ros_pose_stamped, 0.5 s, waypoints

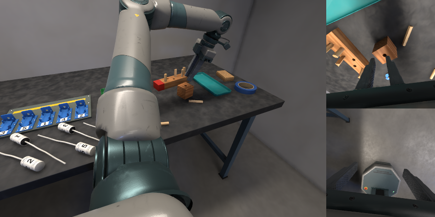R 517 79 987, 0 0 -100, 0 -100 0, 128. L 416 706 957, -33 19 -92, -14 -98 -16, 30. Camera 81 86 1272, 24 76 -60, 95 -31 0
right_pose: {position: {x: 0.5166, y: 0.0788, z: 0.9871}, orientation: {x: 1.000, y: 0.000, z: -0.001, w: 0.001}}
right_gripper: {position: 0.1280}
left_pose: {position: {x: 0.4157, y: 0.7056, z: 0.9565}, orientation: {x: -0.979, y: 0.055, z: 0.173, w: 0.089}}
left_gripper: {position: 0.0296}

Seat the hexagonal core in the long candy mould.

right_pose: {position: {x: 0.5165, y: 0.0791, z: 0.9872}, orientation: {x: 1.000, y: 0.000, z: -0.001, w: 0.001}}
left_pose: {position: {x: 0.4340, y: 0.6262, z: 0.9198}, orientation: {x: -0.886, y: 0.152, z: 0.426, w: 0.103}}
